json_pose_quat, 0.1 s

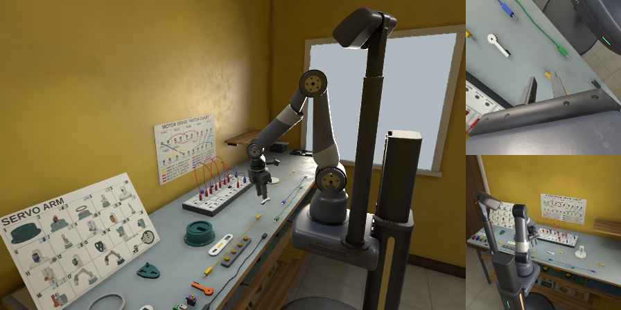R 339 31 108, -7 -15 -99, -87 49 -1, 30. Base. Camera -106 1036 606, 49 -83 -27, -87 -50 -3
{"arm": {"position": [0.339, 0.031, 0.108], "rotation": [0.068, 0.501, -0.861, 0.047], "gripper": 0.030}, "base": [0.000, 0.000, 0.000]}

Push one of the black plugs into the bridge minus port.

{"arm": {"position": [0.318, 0.083, 0.096], "rotation": [0.152, 0.556, -0.810, 0.107]}}
